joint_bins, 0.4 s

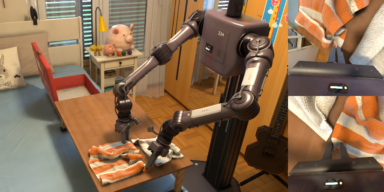R joints 61 -9 -55 4 -60 -32 -37, 575 -52 779, -4 7 -100, 86 52 0, 21. L joints 57 37 -99 83 -28 -43 44, 556 175 789, 52 6 -85, -80 -31 -51, 4. Torso joints 820. Base. Camera 1109 1070 1751, -42 -76 -49, -89 45 6

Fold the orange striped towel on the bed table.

127 128 138 126 133 120 119 47 128 128 128 128 128 128 128 14 128 128 128 128
